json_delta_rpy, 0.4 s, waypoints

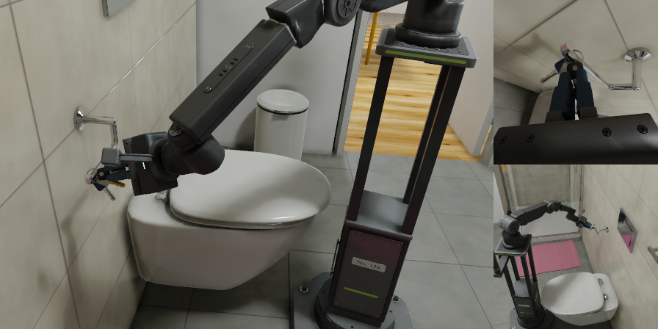R 471 464 265, 90 -5 -44, 39 -37 84, 7. Camera 69 1002 668, 26 -82 -51, -94 -33 5

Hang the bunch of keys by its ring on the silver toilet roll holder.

{"arm": {"position": {"x": 1.8, "y": -6.7, "z": -7.5}, "rotation": {"roll": 2.3, "pitch": -8.3, "yaw": -0.4}, "grip": 0.00}}
